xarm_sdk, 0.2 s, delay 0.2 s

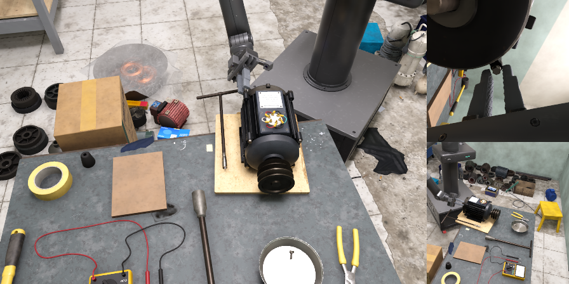R 508 -99 160, 82 58 0, -29 41 86, 15. Camera 1180 293 871, -50 -38 -78, -59 81 -1
arm.set_servo_cartesian([507.6, -99.0, 159.8, 89.9, 30.2, 125.3])
arm.set_gripper_position(118)

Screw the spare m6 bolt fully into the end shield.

arm.set_servo_cartesian([505.8, -96.8, 161.7, 88.3, 69.9, 123.8])
arm.set_gripper_position(56)
